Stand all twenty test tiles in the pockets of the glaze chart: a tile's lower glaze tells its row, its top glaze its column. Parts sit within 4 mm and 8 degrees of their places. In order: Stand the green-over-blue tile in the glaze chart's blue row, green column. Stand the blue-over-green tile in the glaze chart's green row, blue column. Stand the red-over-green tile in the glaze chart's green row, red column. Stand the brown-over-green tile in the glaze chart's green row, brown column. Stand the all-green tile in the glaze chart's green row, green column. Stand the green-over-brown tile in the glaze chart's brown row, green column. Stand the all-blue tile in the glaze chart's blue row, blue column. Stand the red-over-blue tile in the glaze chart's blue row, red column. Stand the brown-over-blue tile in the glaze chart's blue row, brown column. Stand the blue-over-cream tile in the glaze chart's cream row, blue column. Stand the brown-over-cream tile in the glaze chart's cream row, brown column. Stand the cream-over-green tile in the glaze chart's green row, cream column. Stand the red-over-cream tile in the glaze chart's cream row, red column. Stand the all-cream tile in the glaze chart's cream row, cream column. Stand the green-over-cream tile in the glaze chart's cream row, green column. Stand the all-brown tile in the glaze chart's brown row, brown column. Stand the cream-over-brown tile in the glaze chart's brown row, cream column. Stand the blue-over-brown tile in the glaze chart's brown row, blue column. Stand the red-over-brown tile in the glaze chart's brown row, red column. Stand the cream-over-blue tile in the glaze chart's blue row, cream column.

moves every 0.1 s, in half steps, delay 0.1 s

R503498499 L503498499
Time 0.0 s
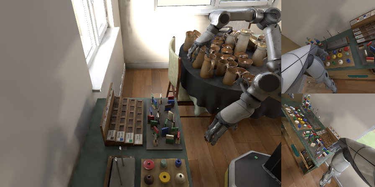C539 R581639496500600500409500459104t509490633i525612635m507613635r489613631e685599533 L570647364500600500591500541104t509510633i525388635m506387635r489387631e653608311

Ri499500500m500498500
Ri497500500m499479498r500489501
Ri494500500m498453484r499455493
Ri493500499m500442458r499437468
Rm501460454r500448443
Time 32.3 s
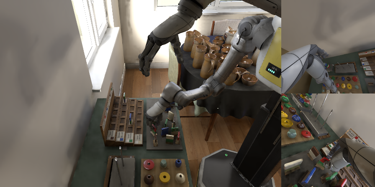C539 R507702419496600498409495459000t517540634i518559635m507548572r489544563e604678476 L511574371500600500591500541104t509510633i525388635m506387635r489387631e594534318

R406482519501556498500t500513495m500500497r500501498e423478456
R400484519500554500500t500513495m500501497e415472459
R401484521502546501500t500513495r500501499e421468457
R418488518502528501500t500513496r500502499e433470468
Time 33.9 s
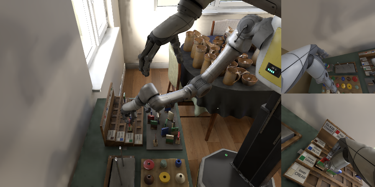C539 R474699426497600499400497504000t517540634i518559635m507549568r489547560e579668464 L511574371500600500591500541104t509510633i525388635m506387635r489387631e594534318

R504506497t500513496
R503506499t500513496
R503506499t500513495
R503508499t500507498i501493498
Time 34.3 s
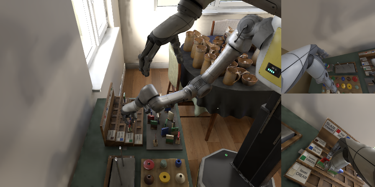C539 R475701426497600499400497505000t517540634i518559635m507549568r489547560e579669464 L511574371500600500591500541104t509510633i525388635m506387635r489387631e594534318

R504508500t500499500i500499500
R503504499i500501500
R503500499
Rt500499500i500501500
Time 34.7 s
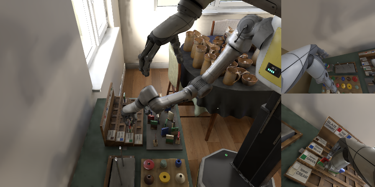C539 R475702426497600499400497505001t516538634i517560636m507549568r489547560e579669464 L511574371500600500591500541104t509510633i525388635m506387635r489387631e594534318

Ri500501500
Rt499496500i499504500
hold
Ri499504500m500500502r500499503
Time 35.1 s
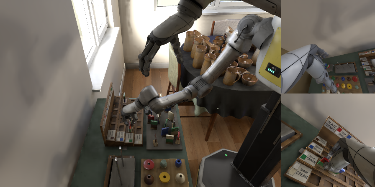C539 R475702426497600499400497505004t516535634i517563635m507549568r489547560e579669464 L511574371500600500591500541104t509510633i525388635m506387635r489387631e594534318

Ri500503500m500497505r500499505
R503494499m500500506r500499506
R503490499m500498505r500499506
R503482499m500500507r500499505
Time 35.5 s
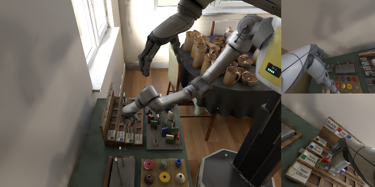C539 R475702426497600499400497505007t516534634i517567636m507547573r489546566e579669464 L511574371500600500591500541104t509510633i525388635m506387635r489387631e594534318

R503472499i500501500r500498504
R503454499m499501504
R507438499r500499502
R532448502503502499500m500500501
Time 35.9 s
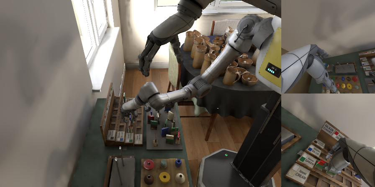C539 R475695425497600499400497505007t516534634i517568636m507547579r489544571e578668463 L511574371500600500591500541104t509510633i525388635m506387635r489387631e594534318

R561474507503504499500i499500500m500500501
R588498511500504500500
R600506513500504500500e565528540
R608512512500506500500e567526550
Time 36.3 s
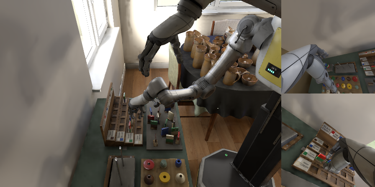C539 R488691427497600499400497508008t516534634i516568636m507547580r489544572e585672465 L511574371500600500591500541104t509510633i525388635m506387635r489387631e594534318

R609514513503506499500e574524535
R608514512501504498500e581524521
R608514510501504498500e572514539
R608514510501506498500e571510545
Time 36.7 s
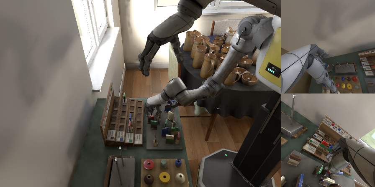C539 R513693430496600500401496512008t516534634i516568636m507547580r489544572e606678476 L511574371500600500591500541104t509510633i525388635m506387635r489387631e593534318

R608514512501506498500e579508534
R603514512501506498500e584508520
R597512511
R574508507500502500500
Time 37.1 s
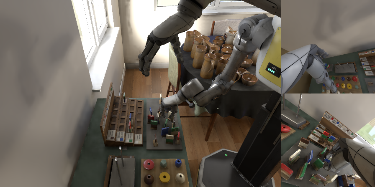C539 R531696433496600500401496515008t516534634i516568636m507547580r489544572e619679481 L511574371500600500591500541104t509510633i525388635m506387635r489387631e593534318

R549506504500502500500e532498517
R526504501e503496517
hold
hold
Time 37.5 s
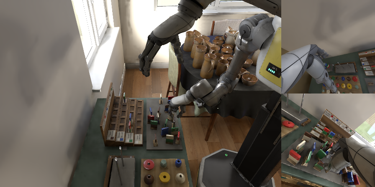C539 R540697434496600501401496516008t516534634i516568636m507547580r489544572e628679485 L511574371500600500591500541104t509510633i525388635m506387635r489387631e593535318

hold
R503508499
R502520501500502500500t500501500i500498500
R502528501t501504500i501494500
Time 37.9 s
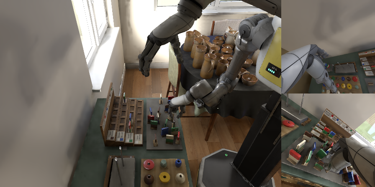C539 R540699434496600501401496516008t516534634i516568636m507547580r489544572e628679485 L511574371500600500591500541104t509510633i525388635m506387635r489387631e593535318

R502530501
R503526499t501504500i501494500
R503518499t501504500i501494500
R503512499i500494500
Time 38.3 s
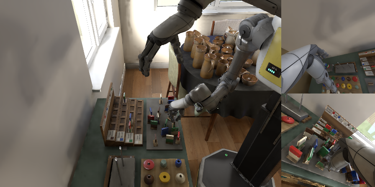C539 R540705434496600501402496517000t516538634i517561636m507547580r489544572e630679486 L511574371500600500591500541104t509510633i525388635m506387635r489387631e593535318

R504508500t500500499i500497499
Rt500505498i501492497m500500499r500500499
R503500499t501511496i502487494m500500496r500500497
Rt501517495i502488494
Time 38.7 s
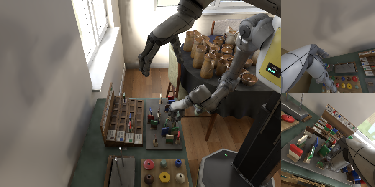C539 R540706434496600501402496517000t516537634i518557636m507547580r489544571e631678486 L511574371500600500591500541104t509510633i525388635m506387635r489387631e593535318

Rt501517495m500500497r500500497
Rt502517495i503485494m500500497r500500497
Rt501514496m500500497r500500497
Rt501514496i503483494m500500497r500500497
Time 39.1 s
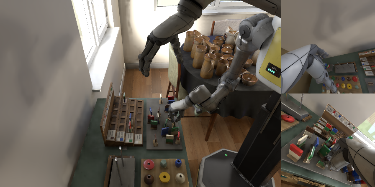C539 R540706434496600501402496517000t517541634i518560636m507547575r489544567e631678486 L511574371500600500591500541104t509510633i525388635m506387635r489387631e593535318

R500498500t501513496m500500497r500501497
Rt501514495m500500497r500501497
R502498501t501514495m500500497r500501497
Rt501514495m500500497
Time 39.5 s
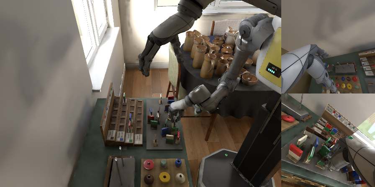C539 R540706434496600501402496517000t517540634i518559636m507547571r489545563e631678486 L511574371500600500591500541104t509510633i525388635m506387635r489387631e593535318

Rt501514495m500501497r500501498
R503490499t501514495
R503478499t501514495r500501499
R501454498t501514495e478500496
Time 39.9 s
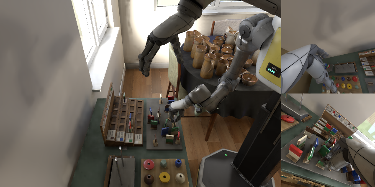C539 R540705434496600501402496517000t517540634i518559636m507548568r489546561e631678486 L511574371500600500591500541104t509510633i525388635m506387635r489387631e593535318

R501428498t501514495
R491410505t501514495
R474406517t501514495
R451422528501498498500t501514495
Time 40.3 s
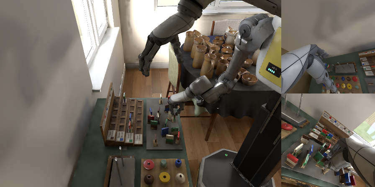C539 R538690435496600500402496517000t517540634i518559636m507548568r489546560e625679484 L511574371500600500591500541104t509510633i525388635m506387635r489387631e593534318

R429448541501496498500t501514495e414488512
R413472551t501514495e421484526
R409490556502498501500t501514495e432480530
R408500553500496500500t501514495e441480530
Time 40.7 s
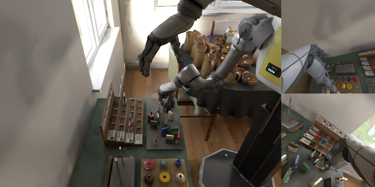C539 R520681445497600501401497515000t517540634i518559636m507548568r489546560e606676487 L510574371500600500591500541104t509510633i525388635m506387635r489387631e593534318

R410506554t501514495e444478529
R410508554500498500500t501514495e447476528
R408508553501498503500t501514495e446474525
R408510553501496503500
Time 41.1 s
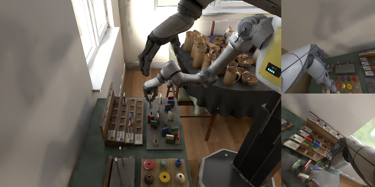C539 R502683455499600500401499513000t517540634i518559636m507548568r489546560e598672492 L511574371500600500591500541104t509510633i525388635m506387635r489387631e594534318

R410516554
R415526552500498500500
R422544547
R440552538501498503500
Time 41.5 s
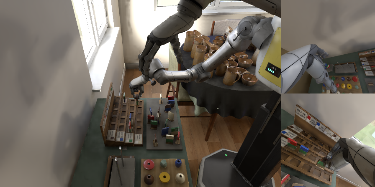C539 R483687466500600500401500511000t517540634i518559636m507548568r489546560e587667496 L511574371500600500591500541104t509510633i525388635m506387635r489387631e594534318

R465552523
R486544511
R499530502
R504516500
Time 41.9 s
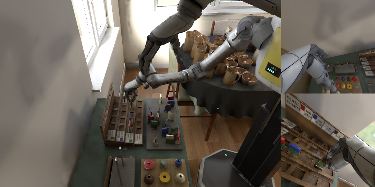C539 R476698471499600500400499510000t517540634i518559636m507548568r489546560e584665496 L511574371500600500591500541104t509510633i525388635m506387635r489387631e594534318

hold
R503500499
hold
hold
R504498497
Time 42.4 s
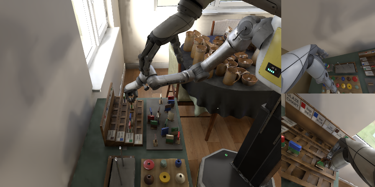C539 R476699471499600501400498510000t517540634i518559636m507548568r489546560e584665496 L511574371500600500591500541104t509510633i525388635m506387635r489387631e594534318

R503500495501500503500
R503504495
R504506497
R503506499
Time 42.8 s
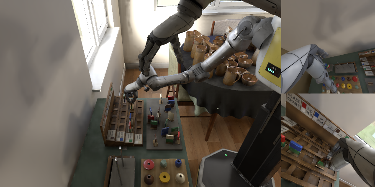C539 R476700470498600501401497510000t517540634i518559636m507548568r489546560e585666495 L511574371500600500591500541104t509510633i525388635m506387635r489387631e594534318

R502506501
R502508501t501507498i501491497
R503508499t500499500i500499500
R504504497i500501500
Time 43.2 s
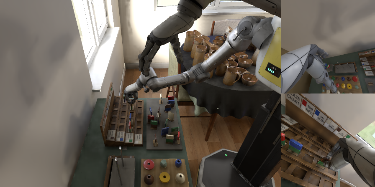C539 R476702471498600501401497510000t517540634i518560636m507548568r489546560e585666495 L511574371500600500591500541104t509510633i525388635m506387635r489387631e594534318

hold
Rt500499500i500501500
hold
Rt499495499i499505499m500500501r500500501
Rt499494500i499507499m500500502r500498505
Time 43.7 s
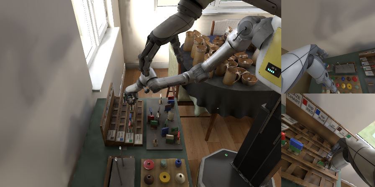C539 R476703470498600501401497510001t516538634i518562637m507548568r489546560e586666494 L511574371500600500591500541104t509510633i525388635m506387635r489387631e594534318

Rt499496500i499506499m500499508r500497507
Rt500499501i499503500m500499505r500498507
R502496501t500501500m500499507r500500505
R502492501t500501500i500499500m500500506r500500504
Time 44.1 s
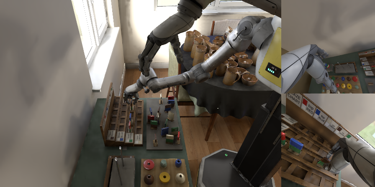C539 R476703470498600501401497510009t516533634i517568636m507547574r489543568e586666494 L511574371500600500591500541104t509510633i525388635m506387635r489387631e594534318

R503486499
R503476499i500499500
R504458497
R504438497
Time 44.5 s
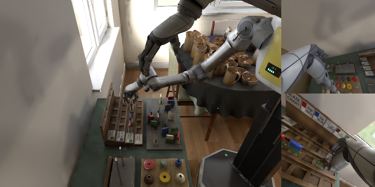C539 R476700470497600501401497510007t516534634i517567636m507547580r489543571e585666495 L511574371500600500591500541104t509510633i525388635m506387635r489387631e594534318

R520442485
R544468468
R565492452e530520488
R578504440501502498500e541526480
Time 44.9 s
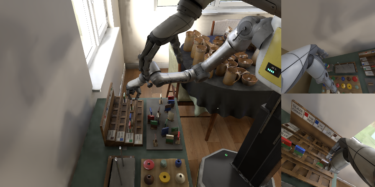C539 R481691466497600501401497510007t516534634i517567636m507547580r489543571e586666495 L511574371500600500591500541104t509510633i525388635m506387635r489387631e594534318

R584510436500508500500e549530468
R586514432500512500500
R587514433500516500500
R586514432500518500500
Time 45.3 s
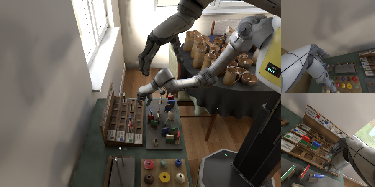C539 R498693453497600501401496516007t516534634i517567636m507547580r489543571e597672490 L511574371500600500591500541104t509510633i525388635m506387635r489387631e594534318

R586514432500518500500
R586514432500518500500e548520450
R582510435500516500500e534510476
R577512442500516500500e523506484
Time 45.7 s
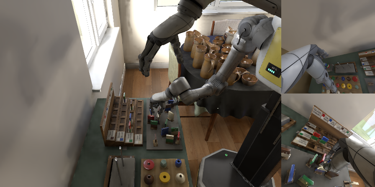C539 R516696439496600501404495529007t516534634i517567636m507547580r489543571e609678479 L511574371500600500591500541104t509510633i525388635m506387635r489387631e593534318

R563510452500514500500e511504490
R544508468e503502495
R524504483501504498500e496500498
R511502492e495498497
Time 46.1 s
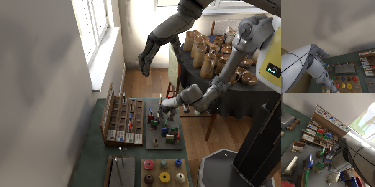C539 R527698431495600502407495537007t516534634i517567636m507547580r489543571e613679477 L511574371500600500591500541104t509510633i525388635m506387635r489387631e593535318

hold
R503498499
hold
R503502499
R503512499
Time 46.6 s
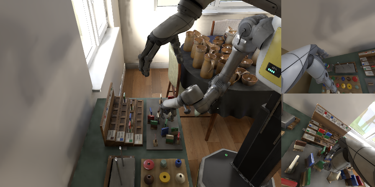C539 R528698430496600502407495537007t516534634i517567636m507547580r489543571e613679477 L511574371500600500591500541104t509510633i525388635m506387635r489387631e593534318

R502522501498500499500t500503500i500496500
R502528501t501504500i501494500
R503526499t501504500i501494500
R503520499t501504500i501494500
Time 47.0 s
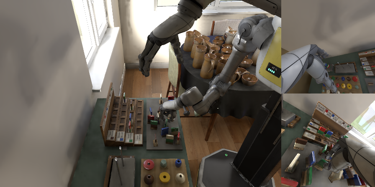C539 R528702431497600502407496537003t516536634i517564636m507547580r489543571e614679478 L511574371500600500591500541104t509510633i525388635m506387635r489387631e593534318

R503514499t500504500i500494500
R503508499t500501500i500499499
R503504499t500504498i501493497
Rt501510496i502488495m500500497r500500497
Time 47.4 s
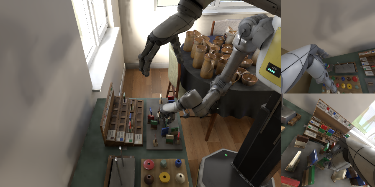C539 R528706430496600501407496537000t517539635i517560637m507547580r489543571e616679478 L511574371500600500591500541104t509510633i525388635m506387635r489387631e593534318

Rt501514495i503485494
Rt501514496m500500497r500500497
Rt501513496m500500497r500500497
R502490501t501513496m500500497r500500497
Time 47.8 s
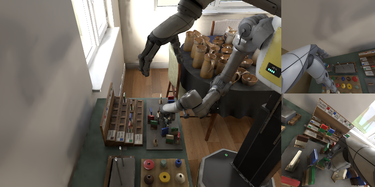C539 R528706430497600501407496537000t517539634i519559635m507547577r489543568e616679478 L511574371500600500591500541104t509510633i525388635m506387635r489387631e593534318

R502476501t501513496m500500497r500500497
R499452502t501514496m500500497r500501497e477498498
R495424506t501514495m500500497r500501497
R480412524t501514495m500500497r500501497
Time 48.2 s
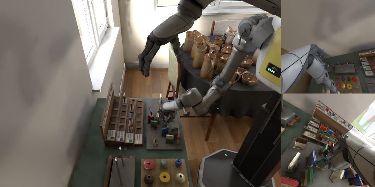C539 R527701431496600501407496537000t517539634i519559635m507547573r489544564e614679478 L511574371500600500591500541104t509510633i525388635m506387635r489387631e593534318

R459422544t501513495m500500497
R440442564500498500500t501513496m500501497r500501498
R431464575500496500500t501513496e445478545
R427474583500492500500e450474558
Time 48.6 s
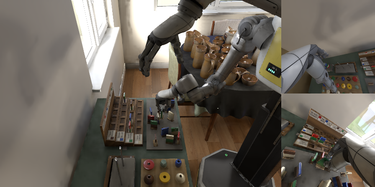C539 R519686439497600501407496537000t517540634i519559635m507548569r489545561e604677480 L511574371500600500591500541104t509510633i525388635m506387635r489387631e593534318

R426478584500488500500t502513495r499501500e454472562
R426478584500484500500
R425478582500482500500
R425480582500480500500
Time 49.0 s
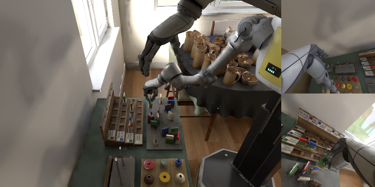C539 R503682457498600500404498529000t517540634i519559635m507548568r489546560e595671492 L511574371500600500591500541104t509510633i525388635m506387635r489387631e594534318

R425482582499480502500
R427490583499480502500
R428504581502480501500e469456551
R438532570502484501500
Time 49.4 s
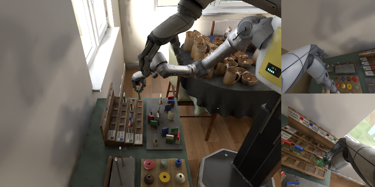C539 R487679474499600500401499514000t517540634i519559635m507548568r488546561e587663504 L511574371500600500591500541104t509510633i525388635m506387635r489387631e594534318

R456564550499488502500
R478580527
R495576511
R504556502
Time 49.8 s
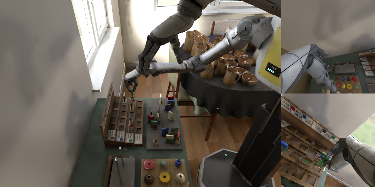C539 R476690485499600499400499505000t517540633i519559635m507548568r488546561e585659509 L511574371500600500591500541104t509510633i525388635m506387635r489387631e594534317

R505536498
R505518498
R504506497
R503500499
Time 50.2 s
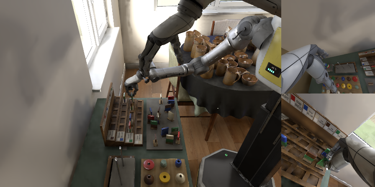C539 R476699485499600500400499505000t517540633i519559635m507548568r488546561e587661507 L511574371500600500591500541104t509510633i525388635m506387635r489387631e594534318

hold
hold
R504496497502502501500
R504498497503506504500
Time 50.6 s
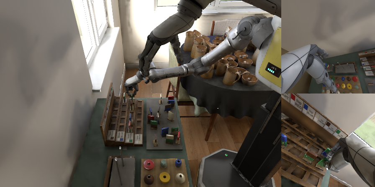C539 R476699485498600500400498506000t517540633i519559635m507548568r488546561e587661507 L511574371500600500591500541104t509510633i525388635m506387635r489387631e594534318

R504498497505512504500
R505498498505514504500
R504500497505510504500
R503504499
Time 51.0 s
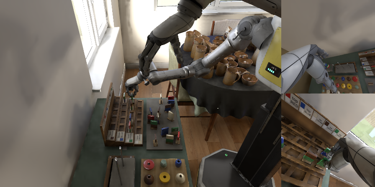C539 R476699485496600503401495513000t517540633i519559635m507548568r488546561e588663504 L511574371500600500591500541104t509510633i525388635m506387635r489387631e594534318

R503508499
R504508500
R503508499t502507498i500493498
R503506499t500501500i500499500
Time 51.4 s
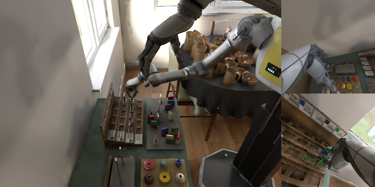C539 R476702485495600504401495514000t517540634i519559635m507548568r488546561e589664503 L511574371500600500591500541104t509510633i525388635m506387635r489387631e594534318

R503502499t500499500i500501500
R503500499
Rt500499499i500501499
Rt500499500
